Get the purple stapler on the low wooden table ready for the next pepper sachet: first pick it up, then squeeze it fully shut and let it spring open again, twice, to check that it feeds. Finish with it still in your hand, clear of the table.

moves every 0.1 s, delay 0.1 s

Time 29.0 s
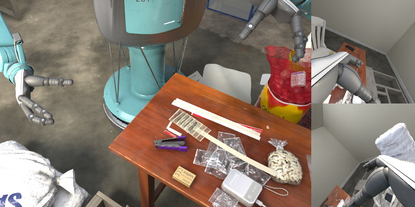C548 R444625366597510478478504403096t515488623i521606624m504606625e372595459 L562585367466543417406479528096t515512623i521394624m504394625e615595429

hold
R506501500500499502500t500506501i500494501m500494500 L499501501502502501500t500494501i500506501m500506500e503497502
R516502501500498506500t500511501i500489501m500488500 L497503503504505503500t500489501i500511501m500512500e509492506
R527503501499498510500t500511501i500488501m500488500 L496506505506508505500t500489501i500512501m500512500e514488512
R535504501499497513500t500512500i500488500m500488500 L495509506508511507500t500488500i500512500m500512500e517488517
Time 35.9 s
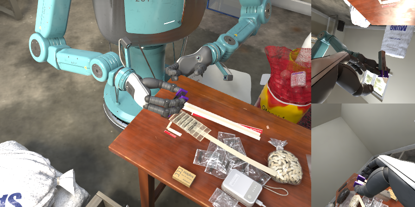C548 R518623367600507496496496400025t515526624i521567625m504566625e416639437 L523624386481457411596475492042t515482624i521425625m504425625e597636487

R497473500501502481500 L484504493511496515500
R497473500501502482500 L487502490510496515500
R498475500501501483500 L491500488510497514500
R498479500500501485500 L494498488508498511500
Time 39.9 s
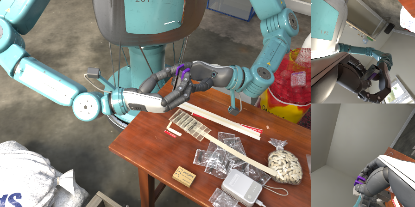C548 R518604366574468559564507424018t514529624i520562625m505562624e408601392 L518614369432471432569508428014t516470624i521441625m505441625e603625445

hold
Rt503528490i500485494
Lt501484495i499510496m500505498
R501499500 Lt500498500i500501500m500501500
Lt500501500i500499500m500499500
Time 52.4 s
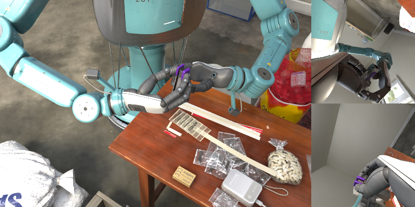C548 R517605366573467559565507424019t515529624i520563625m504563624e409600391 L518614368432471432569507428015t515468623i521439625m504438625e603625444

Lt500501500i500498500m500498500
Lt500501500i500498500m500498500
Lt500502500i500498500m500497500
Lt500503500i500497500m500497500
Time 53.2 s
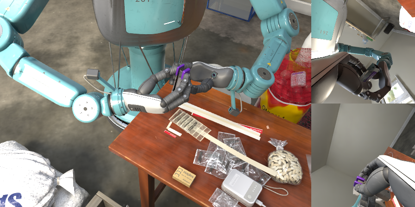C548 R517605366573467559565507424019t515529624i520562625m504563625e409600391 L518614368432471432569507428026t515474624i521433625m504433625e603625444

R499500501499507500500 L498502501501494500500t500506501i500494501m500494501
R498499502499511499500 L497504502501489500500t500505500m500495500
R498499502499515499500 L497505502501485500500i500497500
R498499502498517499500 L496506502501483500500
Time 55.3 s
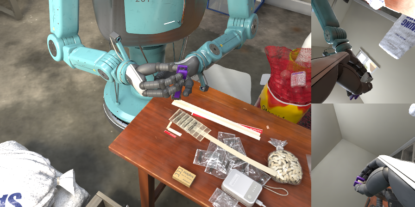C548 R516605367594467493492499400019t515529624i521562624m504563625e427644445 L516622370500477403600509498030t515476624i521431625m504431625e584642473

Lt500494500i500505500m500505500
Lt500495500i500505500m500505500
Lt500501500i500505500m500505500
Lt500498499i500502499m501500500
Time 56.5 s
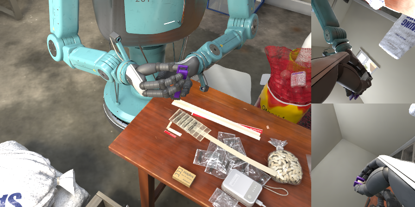C548 R516605367594467493492499400021t515527625i521564625m504563625e427644445 L516622369500477403600509498017t515469624i521437626m504437625e584642473

Rt500498500i500502500m500502500
Rt500494500i500508500m500508500
Rt501491499i500512500m500512500
Rt501491499i500512500m500512500
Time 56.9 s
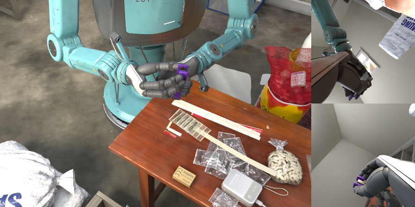C548 R516605367594467493492499400030t514523625i521568625m504568625e427644445 L516622369500477403600509498017t515470624i521437625m504437625e584642473

Ri500509500m500505500
Rt500500501m501500500
Ri501501500m500498500
Rt500503500i500496500m500498500
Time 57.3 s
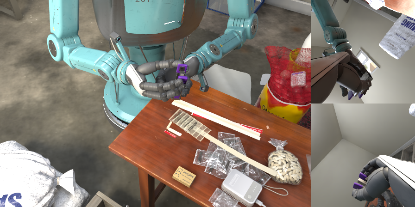C548 R516605367594467493492499400050t515515624i521582625m504578625e427644445 L516622369500477403600509498017t515470624i521437625m504437625e583642473

Rt500502500i500494500m500498500
hold
hold
Ri500498500
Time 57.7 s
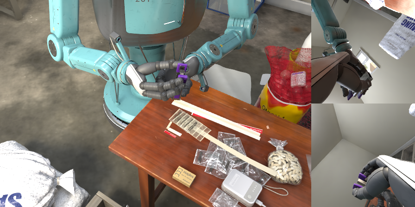C548 R516605367594467493492499400044t515518624i521578625m504576625e427644445 L516622369500477403600509498017t515470624i521437625m504437625e583642473

Ri500498500
Ri500498500
Ri500498500
hold
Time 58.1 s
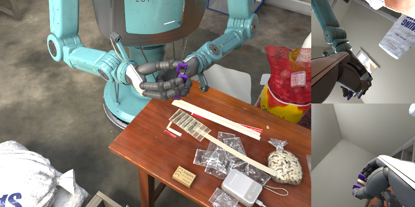C548 R516605367594467493492499400044t515518625i521576625m504576625e427644445 L516622369500477403600509498017t515470624i521437625m504437624e583642473

hold
Ri500498500
hold
hold
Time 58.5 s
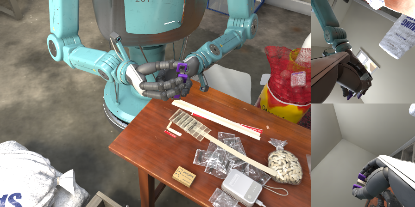C548 R516605367594467493492499400043t515517625i521576625m504576625e427644445 L516622369500477403600509498017t515470624i521437625m504437624e583642473

hold
hold
hold
hold
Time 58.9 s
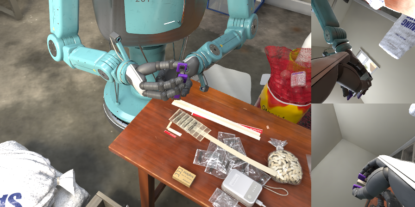C548 R516605367594467493492499400043t515517625i521576625m504576625e427644445 L516622369500477403600509498017t515470624i521437625m504437624e583642473

hold
hold
hold
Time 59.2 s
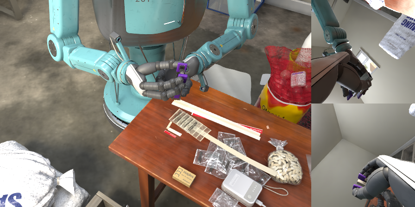C548 R516605367594467493492499400043t515517625i521576625m504576625e427644445 L516622369500477403600509498017t515470624i521437625m504437624e583642473

Ri500499500
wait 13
Ri500499500
hold
hold
hold
hold
hold
hold
Lt500487496
hold
hold
hold
hold
hold
Lm501503499
hold
hold
hold
hold
hold
Ri500499499
hold
hold
hold
hold
hold
Ri499499501
hold
hold
Ri500498500
hold
hold
hold
Ri501499500
hold
hold
Ri500499499
hold
hold
hold
hold
Ri500499500
Lt502487496m500503500
hold
hold
hold
Ri500499501
hold
Ri499499500
hold
hold
Ri500499500
hold
hold
hold
hold
Ri501499500
hold
hold
hold
hold
hold
Ri500499499
hold
hold
Ri499499500
hold
hold
hold
Lt502488497m500504498
hold
hold
hold
hold
Ri501499501
hold
hold
hold
hold
Ri500499499
hold
hold
hold
Ri499500500
Rt500501499
hold
hold
hold
Rt500500501
hold
hold
hold
hold
Ri501499500
hold
hold
hold
hold
hold
hold
Ri499499500 Lt500488496
hold
hold
hold
hold
hold
hold
hold
hold
Ri501498500
hold
hold
hold
Rt500500499
Ri500499499
hold
Rt500501500i499500500
done
